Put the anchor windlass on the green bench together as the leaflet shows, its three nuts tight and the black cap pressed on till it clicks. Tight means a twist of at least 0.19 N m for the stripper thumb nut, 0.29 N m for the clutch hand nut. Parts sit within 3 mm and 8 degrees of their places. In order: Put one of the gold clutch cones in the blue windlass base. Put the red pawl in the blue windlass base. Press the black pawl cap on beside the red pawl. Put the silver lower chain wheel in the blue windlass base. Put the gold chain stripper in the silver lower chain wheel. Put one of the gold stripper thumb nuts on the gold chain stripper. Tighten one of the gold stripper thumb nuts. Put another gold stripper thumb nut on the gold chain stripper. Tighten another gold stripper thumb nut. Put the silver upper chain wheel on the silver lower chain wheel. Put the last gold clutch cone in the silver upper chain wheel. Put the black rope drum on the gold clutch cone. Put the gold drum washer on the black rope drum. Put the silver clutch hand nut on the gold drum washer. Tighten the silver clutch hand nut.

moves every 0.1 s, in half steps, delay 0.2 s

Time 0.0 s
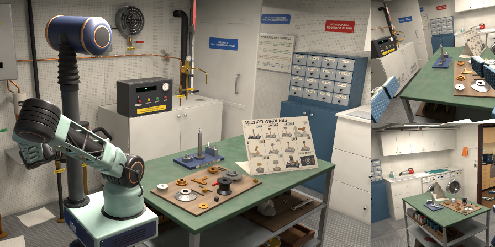C517 R412620587553507584584487448138e408566464

hold
E510500
E534502
E567503
E598505
E620506
E626506
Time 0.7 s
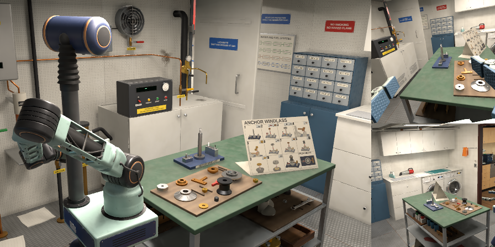C517 R412620587553507584584487448138e408566464

E616506
E591505
E555503
hold
hold
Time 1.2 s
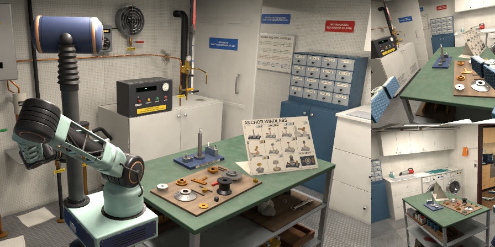C517 R412620587553507584584487448138e408566464

hold
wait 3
E498500
E484500
E458500
E425500
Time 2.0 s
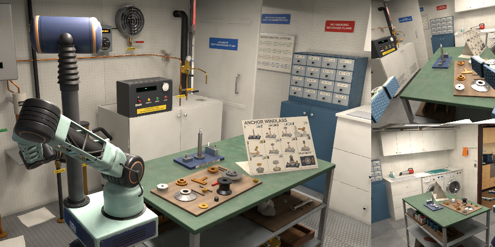C517 R412620587553507584584487448138e408566464

E394500
E371500
E358500
E358500
E370500
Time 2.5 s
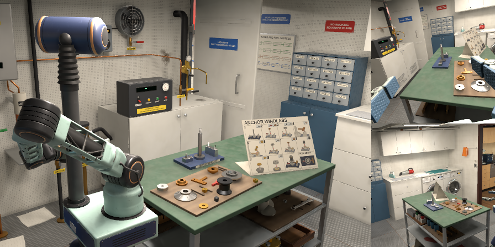C517 R412620587553507584584487448138e408566464

E392500
E424500
hold
hold
hold
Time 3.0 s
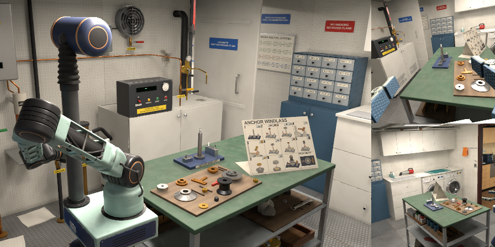C517 R412620587553507584584487448138e408566464

hold
hold
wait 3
B500502500
B499504500
B499506500
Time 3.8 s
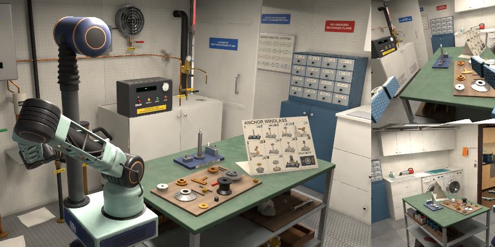C517 R412620587553507584584487448138e408566464

B499508500
B499510501
B498512501
B498514500
B498516500
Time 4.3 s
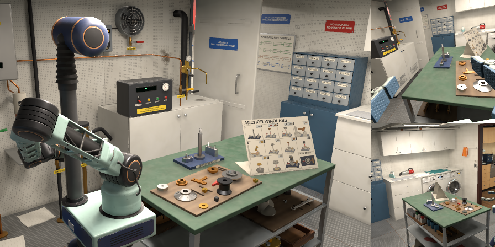C517 R409620590553507584584487448138e404566467

B498519501
B497520501
B497522501
B497524501
B497525501
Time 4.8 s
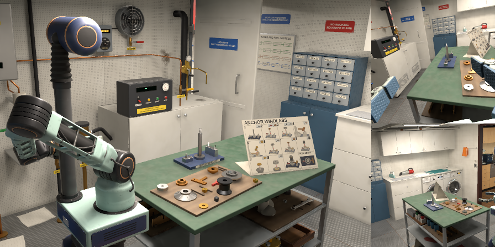C517 R400620597553507584584487448138e397566475

B496527501
B496529501
B496530501
B496531501
B495532501
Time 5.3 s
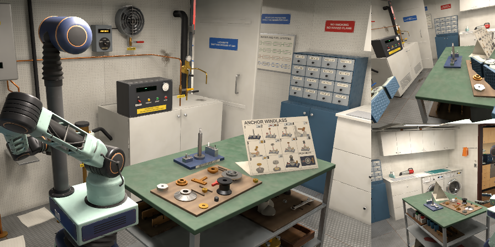C517 R389620608553507585585487448138e386566485

B495534501
B495535501
B495536502
B495537502
B495537501
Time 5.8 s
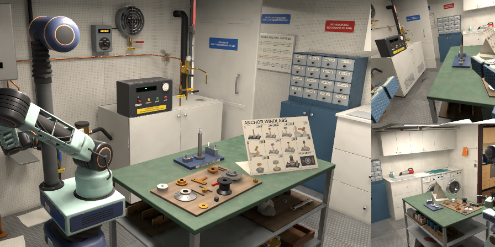C517 R375620621552507585585487449138e372566498

B495539501
B494539502
B494539502
B495540501
B495540501
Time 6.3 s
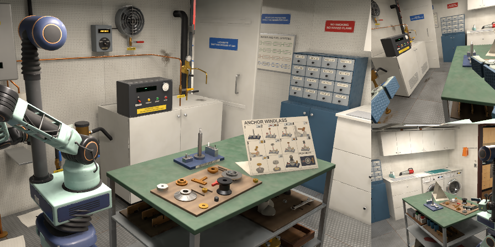C517 R359620636552507585585487449138e357566513

B495539502
B494540502
B494539501
B494540501
B495539501
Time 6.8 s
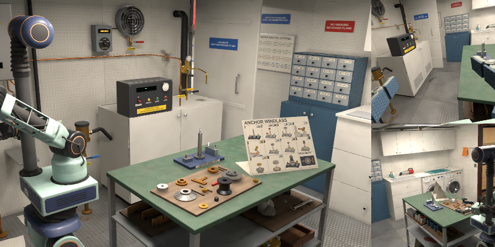C517 R344620649551507586585487450138e341566528

B495538502
B495538502
B495537501
B495536501
B495535501
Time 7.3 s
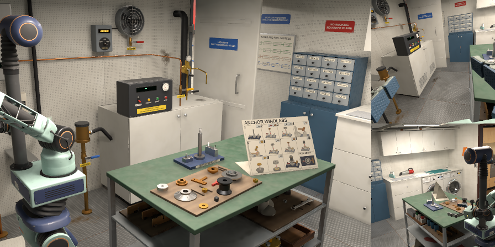C517 R327620664551507586586487450138e325566542

B495534501
B496533501
B496532502
B496530502
B496530501
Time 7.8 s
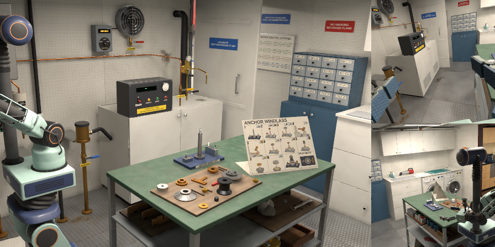C517 R312620678550507586586487451138e312566555

B496528501
B496526501
B496524501
B497523501
B497521501
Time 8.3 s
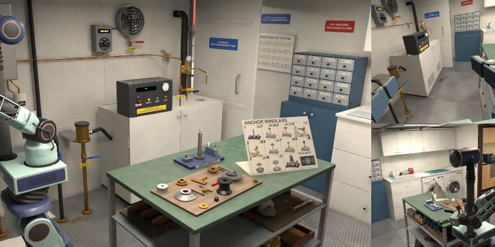C517 R300620688550507586586487451138e301566565

B498519500
B498517500
B498515501
B498513501
B498511500
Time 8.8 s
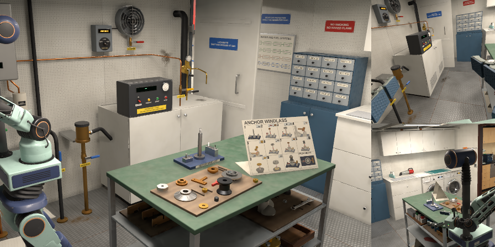C517 R293620694550507586586487451138e293566572

B499509500
B499507500
B499505500
hold
B500501500
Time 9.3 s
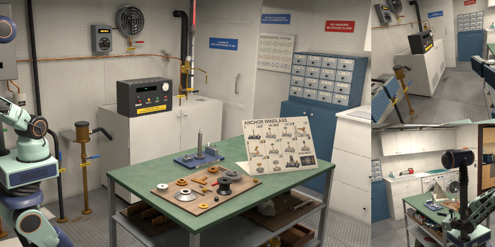C517 R288620698550507586586487451138e290566575

B500502498
B500504494
B500507490
B500509487
B500511483
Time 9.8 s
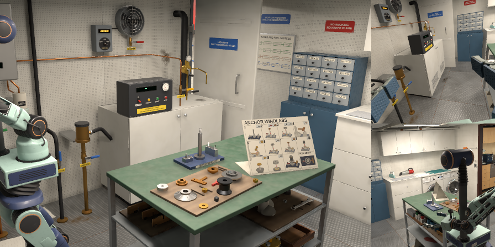C517 R289620700551507586586487450138e288566577

B501513480
B501516477
B500518475
B500520471
B501522468
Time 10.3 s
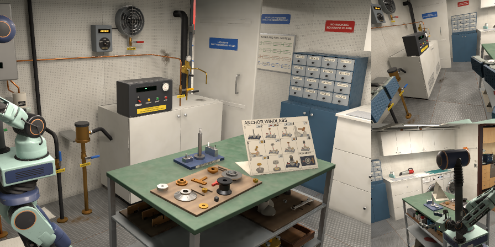C517 R289620709558507581581487443138e279566586

B501524465
B501525462
B501526460
B501529457
B501531455
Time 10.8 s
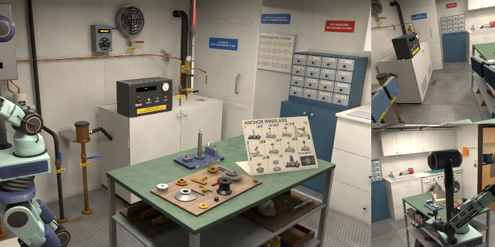C517 R292620721567507574574487434138e265566603

B501532452
B502533450
B502535449
B502536448
B502537446
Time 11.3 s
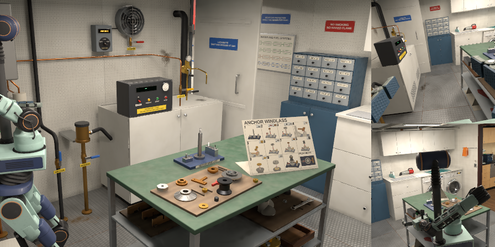C517 R300620742581507559559487420138e251566629

B502537445
B502538443
B502538443
B502539442
B502539442
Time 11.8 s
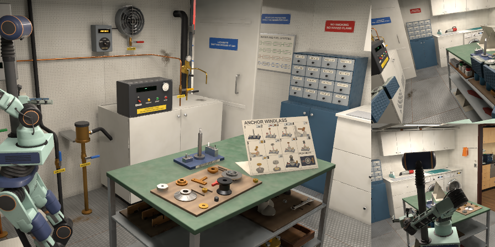C517 R311620759590507542543487411138e241566662

B502540440
B502539442
B502539442
B502540441
B502539441
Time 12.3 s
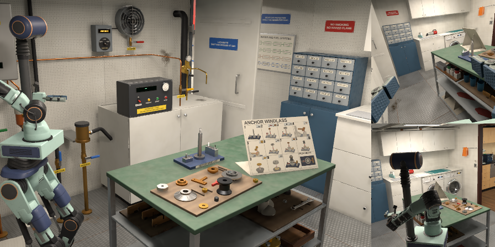C517 R328620777598507521522487403138e238566697

B502539442
B502539443
B502537445
B502537445
B502535449
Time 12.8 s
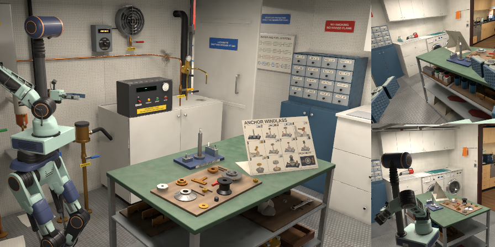C517 R349620790600507499500487401138e243566732

B502534450
B501532451
B501531453
B501530456
B501529457
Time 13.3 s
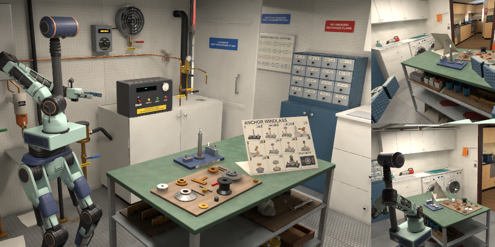C517 R369620797598507479480487403138e253566761

B501528459
B501525463
B501524464
B501521468
B500520471
